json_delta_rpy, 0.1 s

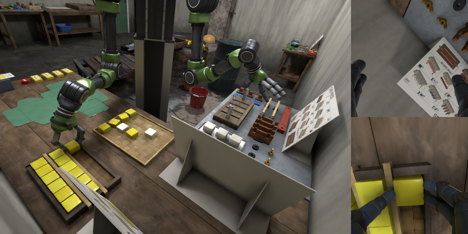R 504 -326 51, 0 0 -100, -76 65 0, 41, tips 0 -30 145, 12 28 146, -12 28 147. L 416 547 287, 61 56 -56, -77 25 -59, 126, tips 0 75 145, 12 -74 147, -12 -74 147. Base. Camera 1061 21 622, -80 12 -58, 7 99 11

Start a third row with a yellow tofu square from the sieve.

{"right": {"grip": 0.21}}
